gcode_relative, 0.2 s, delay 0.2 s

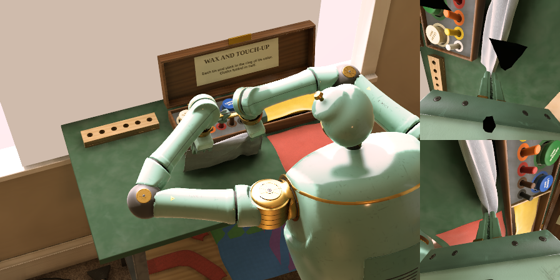R 478 142 907, 28 -20 -94, 96 0 28, 2. L 480 326 908, 28 6 -96, -96 1 -28, 2. Base. Camera -755 707 2272, 66 -23 -72, -34 -94 -2

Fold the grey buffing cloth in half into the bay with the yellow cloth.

T1 G91 G1 X-12.2 Y0.1 Z-9.1 A-0.1 B1.2 C0.0 S0.0
T2 G91 G1 X-12.7 Y0.0 Z-9.2 A0.2 B1.2 C0.0 S0.0
